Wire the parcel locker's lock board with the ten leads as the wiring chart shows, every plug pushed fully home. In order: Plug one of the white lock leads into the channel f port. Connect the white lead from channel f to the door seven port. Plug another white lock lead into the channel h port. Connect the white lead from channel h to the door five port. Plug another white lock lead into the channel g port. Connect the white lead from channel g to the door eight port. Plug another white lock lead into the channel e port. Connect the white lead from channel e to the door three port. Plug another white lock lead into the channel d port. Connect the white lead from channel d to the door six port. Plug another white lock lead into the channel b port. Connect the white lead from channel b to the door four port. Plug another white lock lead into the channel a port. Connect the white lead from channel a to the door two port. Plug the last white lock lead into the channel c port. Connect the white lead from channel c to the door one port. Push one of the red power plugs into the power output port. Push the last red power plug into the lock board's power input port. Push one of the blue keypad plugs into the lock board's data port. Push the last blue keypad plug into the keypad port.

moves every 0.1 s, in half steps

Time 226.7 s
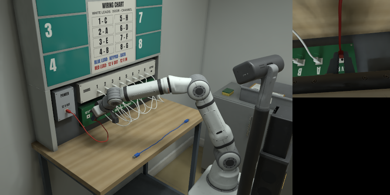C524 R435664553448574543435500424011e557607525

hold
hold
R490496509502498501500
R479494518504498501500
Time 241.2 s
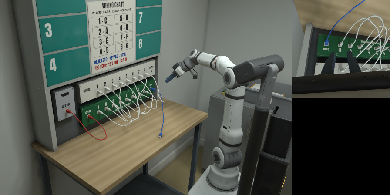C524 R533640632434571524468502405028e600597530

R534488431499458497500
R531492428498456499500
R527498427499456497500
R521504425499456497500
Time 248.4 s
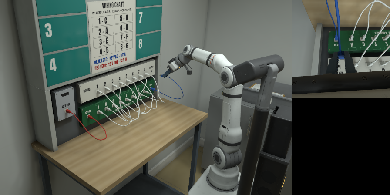C524 R528636642445574538443500418014e597597536

R445498564502520501500
R456500542
R474500521500502500500
hold
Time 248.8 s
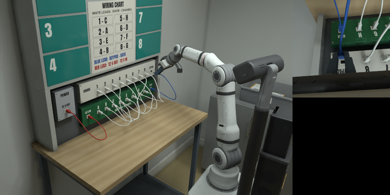C524 R519636652448574543436500423014e591599545

hold
hold
hold
hold
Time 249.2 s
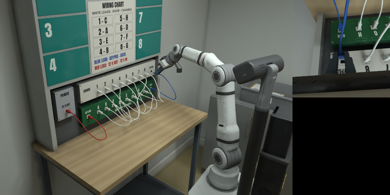C524 R519636652448574543436500423014e591599545

hold
R495498502502500501500
R492496506
R489496507503500503500
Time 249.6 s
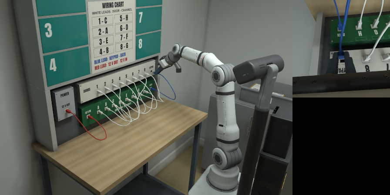C524 R518635653448574544436500423014e591599545

R491496508
R491494508503500503500
R491494508
R491498508
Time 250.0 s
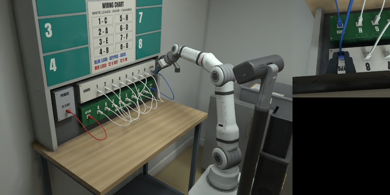C524 R516634654447572545436500423014e590600546

R491500508
R490500509
R489500509
R488500511
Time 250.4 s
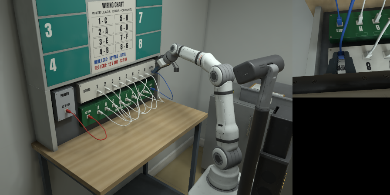C524 R515634655447573544436500423014e589600548

R488500511
R485500514
R482502515
R480502516
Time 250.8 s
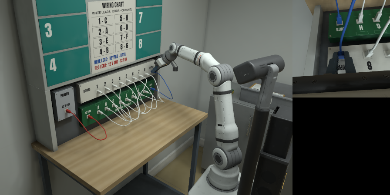C524 R513634656448573544436500423014e588601550

R482502515
R479502518
hold
R496504505500500500500
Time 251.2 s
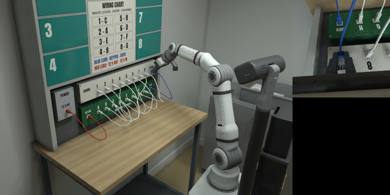C524 R513634656448574543436500423014e587602551

hold
hold
hold
R494504504
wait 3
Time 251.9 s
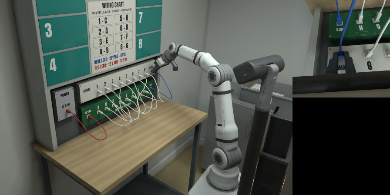C524 R513634656448574543436500423014e587601551

R494504504500500500514
hold
hold
hold
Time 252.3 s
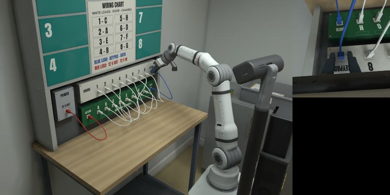C524 R512635657449574543436500423028e587601551

R503494497
R511480491
R518460477
R519442451
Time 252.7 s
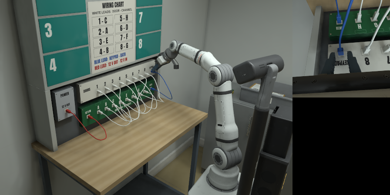C524 R514631655448574543436500423028e588601549

R511438430500500500503
R497444410
R485454400498500499511
R477464395
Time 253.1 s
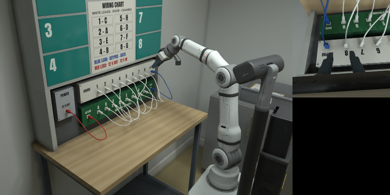C524 R515620638448574543436500423039e593598537

R475470394499498497509
R473474394
R470476395498498499509
R468478394496500499500
